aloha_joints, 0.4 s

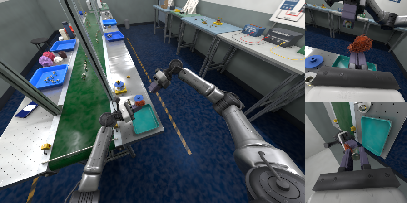R joints 53 56 -37 90 -67 79 36, 559 -314 184, 14 79 -60, -13 -58 -80, 21. L joints 47 -4 -45 69 -69 53 -72, 540 -202 134, -14 -99 3, -99 14 0, 0. Torso joints 206. Base. Head -38 50. Camera 221 -47 591, 50 -40 -77, -62 -79 0
[0.822, -0.067, -0.791, 1.207, -1.207, 0.933, -1.249, 0.00, 0.920, 0.974, -0.639, 1.571, -1.164, 1.384, 0.632, 0.22, 0.206, 0.000, 0.000, 0.000, -0.665, 0.874]

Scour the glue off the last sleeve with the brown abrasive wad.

[0.822, -0.067, -0.791, 1.206, -1.207, 0.934, -1.249, 0.01, 1.059, 0.967, -0.759, 1.592, -1.465, 1.529, 0.375, 0.00, 0.206, 0.000, 0.000, 0.000, -0.664, 0.874]
